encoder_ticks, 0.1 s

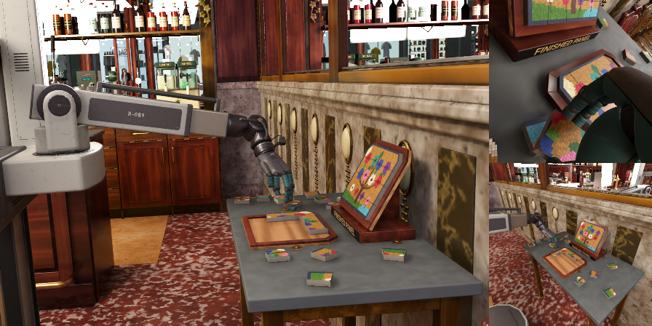R joints -10 79 96 -39 -74 94, 668 2 55, 8 1 -100, 29 -96 1, 42, tips 15 16 122, 23 73 123, 6 73 123, -8 28 66, -17 31 57. Torso joints 597. Base. Camera 312 -1484 410, 16 97 -16, 98 -17 -4
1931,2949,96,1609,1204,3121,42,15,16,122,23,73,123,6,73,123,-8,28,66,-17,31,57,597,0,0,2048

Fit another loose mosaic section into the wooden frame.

1986,2931,57,1606,1394,2937,27,16,35,118,23,64,122,6,62,120,-8,28,63,-16,31,57,597,0,0,2048
